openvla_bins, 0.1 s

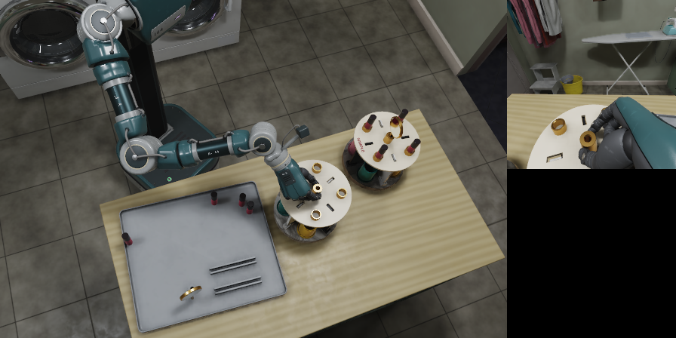R 172 56 1274, 61 23 76, 18 89 -41, 10, tips 16 29 124, 15 63 125, 6 45 63, -10 42 56, -22 41 51. Base. Camera 2175, 7 -41 -91

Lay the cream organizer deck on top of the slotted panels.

128 129 130 128 127 127 0 128 128 128 128 128 128 128 128 128 128 128 128 128 128 128 128 128 128
